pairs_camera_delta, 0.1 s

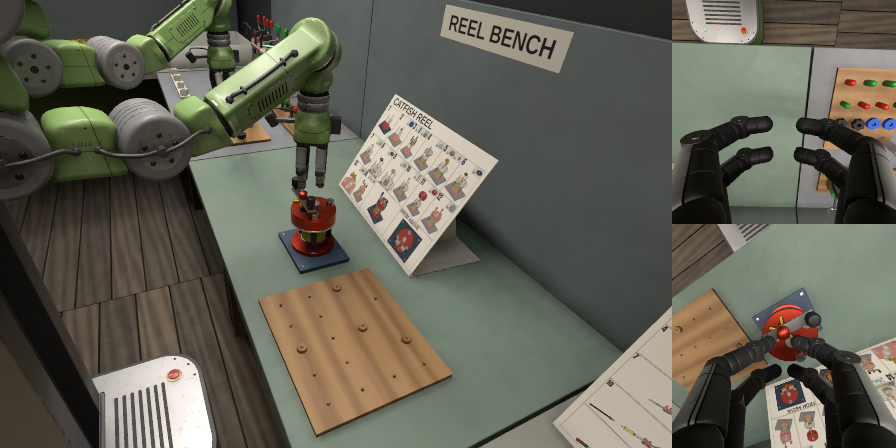R -49 -92 818, -5 82 57, 5 -57 82, 16, tips 18 -17 146, 18 16 146, -18 11 144, -18 -11 144. L -318 -355 1144, -5 82 57, -43 -54 73, 22, tips 18 19 130, 18 -19 131, -18 -19 131, -18 19 131. Base. Camera 588, 6 -82 -57

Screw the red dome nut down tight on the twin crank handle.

R: position x=+1 y=-3 z=+3 rotation rx=+0.7 ry=-11.5 rz=-8.0 grip=+1 thumb thumb_x=+0 thumb_y=+0 thumb_z=+0 index index_x=+0 index_y=+1 index_z=+0 middle middle_x=+0 middle_y=+5 middle_z=+2 ring ring_x=+0 ring_y=-6 ring_z=+2 | L: position x=+1 y=+0 z=+0 rotation rx=+0.0 ry=+0.0 rz=+0.0 grip=-1 thumb thumb_x=+0 thumb_y=+0 thumb_z=+0 index index_x=+0 index_y=+0 index_z=+0 middle middle_x=+0 middle_y=+0 middle_z=+0 ring ring_x=+0 ring_y=+0 ring_z=+0 | base forward=+0 left=+0 turn_left=+0.0
